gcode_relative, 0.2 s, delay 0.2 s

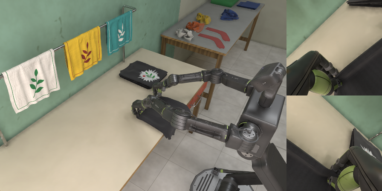R 715 -112 831, 9 0 -100, 100 0 9, 2, tips 14 31 124, 21 48 125, 2 48 126, -13 48 122, -28 49 109. L 720 113 834, 9 -2 -100, -98 15 -10, 2, tips 18 -34 125, 22 -51 126, 2 -49 126, -13 -47 122, -28 -49 110. Base. Camera 76 1132 1968, 40 -66 -63, -84 -54 3

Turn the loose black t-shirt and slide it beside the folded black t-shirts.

T1 G91 G1 X0.0 Y0.0 Z0.0 A0.0 B0.0 C0.0 S0.0
T2 G91 G1 X0.2 Y0.3 Z-0.4 A0.0 B0.0 C0.0 S0.0
